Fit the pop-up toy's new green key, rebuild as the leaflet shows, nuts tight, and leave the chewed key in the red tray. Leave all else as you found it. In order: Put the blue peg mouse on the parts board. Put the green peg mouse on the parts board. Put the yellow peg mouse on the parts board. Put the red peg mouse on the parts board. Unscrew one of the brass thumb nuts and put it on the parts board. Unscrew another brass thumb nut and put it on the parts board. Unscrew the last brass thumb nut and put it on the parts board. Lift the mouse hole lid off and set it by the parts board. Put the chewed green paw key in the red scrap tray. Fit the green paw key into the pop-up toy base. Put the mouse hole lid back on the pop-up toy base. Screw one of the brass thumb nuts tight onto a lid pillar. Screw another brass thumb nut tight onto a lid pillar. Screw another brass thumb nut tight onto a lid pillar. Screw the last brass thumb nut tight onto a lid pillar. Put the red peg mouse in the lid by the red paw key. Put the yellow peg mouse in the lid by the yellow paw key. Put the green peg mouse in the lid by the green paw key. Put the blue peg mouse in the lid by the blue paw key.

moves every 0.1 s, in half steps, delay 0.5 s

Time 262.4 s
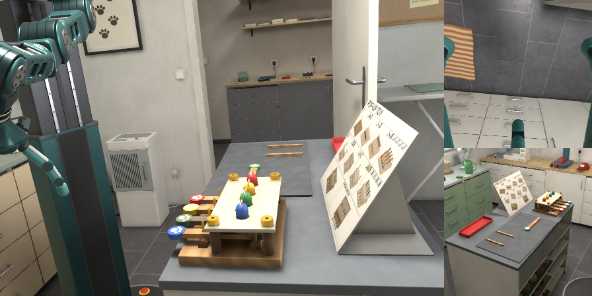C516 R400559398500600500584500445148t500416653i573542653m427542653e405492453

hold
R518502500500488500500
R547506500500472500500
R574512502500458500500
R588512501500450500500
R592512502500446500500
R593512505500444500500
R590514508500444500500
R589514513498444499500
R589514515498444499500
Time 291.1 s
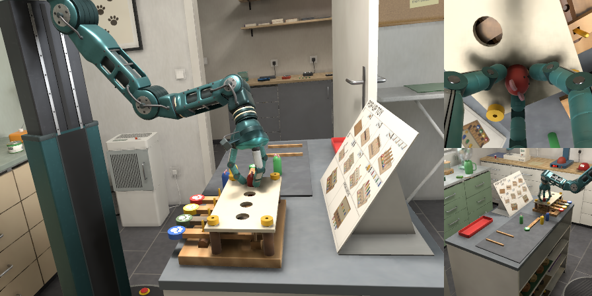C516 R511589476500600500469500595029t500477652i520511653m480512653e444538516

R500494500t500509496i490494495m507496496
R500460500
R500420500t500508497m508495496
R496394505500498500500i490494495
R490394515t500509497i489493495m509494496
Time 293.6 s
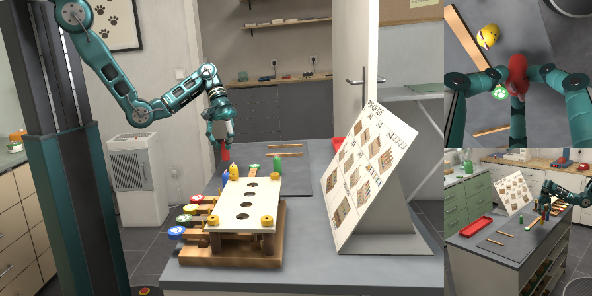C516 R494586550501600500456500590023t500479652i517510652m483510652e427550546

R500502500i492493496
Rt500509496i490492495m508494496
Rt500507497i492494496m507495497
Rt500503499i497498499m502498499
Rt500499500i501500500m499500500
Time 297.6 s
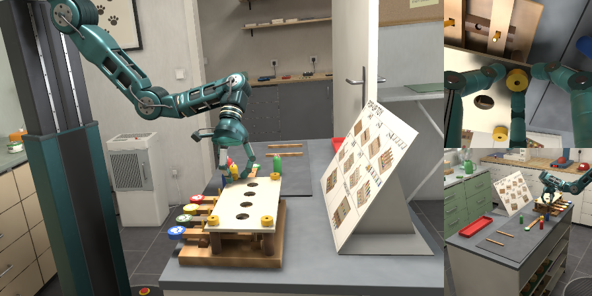C516 R499589487500600500546500589033t500476653i522513653m479512652e444539521

Rt500508497i489493496m507496496
Rt500511496i486492494m510494494
R502500501500478500500
R502500501500438500500i491495496
R502500501501408498500
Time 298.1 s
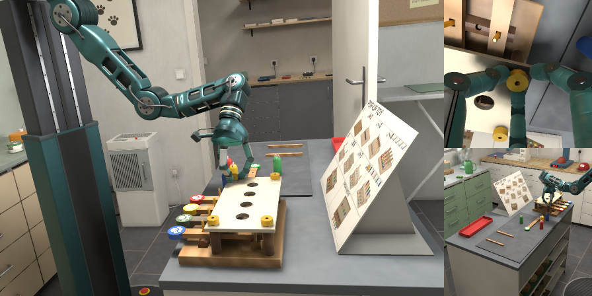C516 R499590487500600500546500589026t500479652i522512652m484509652e444539521

R502500501501398498500
R502500501500398497500
R502500501498398499500
R502500501500398500500
R502500501501398498500
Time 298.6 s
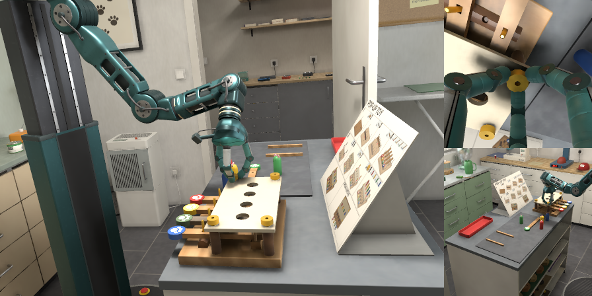C516 R498590487499600500519500598020t500481652i516509651m485509651e441542522

R503500500501422498500t500505498i495497498m504497498
R503500500500462497500t500499500i499500500m501500500
R502500501500514500500i501500500m499500500
R502502501502568501500t500498500i501501500m499501500
R502502501502604501500t500498500i502501500m498501500
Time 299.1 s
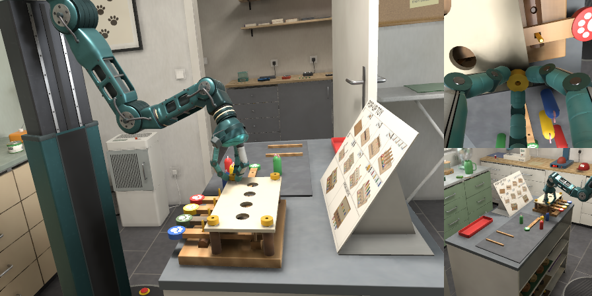C516 R498590487499600500433499574020t500481652i517510651m485509651e428549523

R501500498500614500500t500497500m498501500
R500500500499616502500t500497500
R500502500499616502500
R500500500499616502500t500503501i497498501m502499501
R501500498499616502500
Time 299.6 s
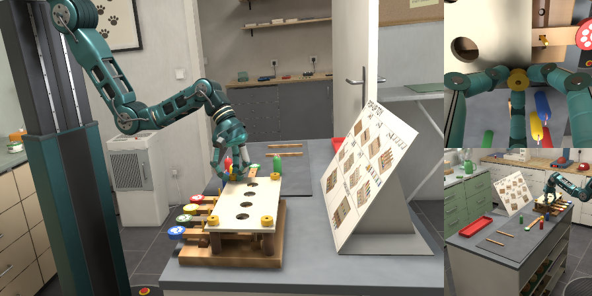C516 R499590488500600501436499577024t500480652i518511652m484509651e427549523

R503500500500590500500t500504501i500500499m503498501
R503502500500546500500t500502499i494497497m502499499
R503502500502488501500t500505497i489494495m506497496
R502502501502432501500t500508495i484491493m510494494
R500502500501396498500t500509496i484491493
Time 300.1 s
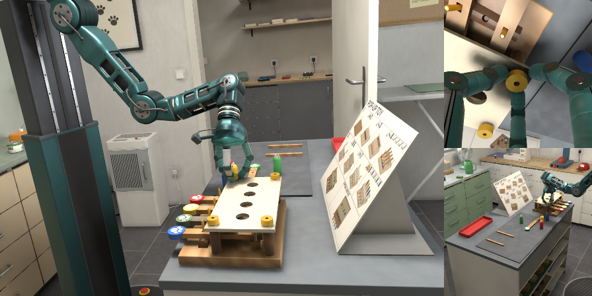C516 R498590488500600500535500594028t500478652i521512654m482510652e440542522

R500500500501384498500
R501500498498382499500t500508497i487492494m507496497
R501500498498384499500t500509496m509495495
R503500500500386497500
R503500500501384498500
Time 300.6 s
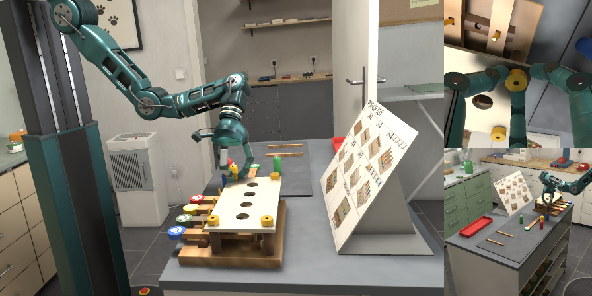C516 R499590488500600500535500594024t500480652i521512653m485508651e444539521

R503500500500410497500t500504498i495497498m504497498
R504500498500454497500t500499500i499500500m500500501
R503500500500512500500i501500500m499501500
R504500501500568500500t500498500i501501500m499501500
R503502500500604500500t500497500i501501499m499501499
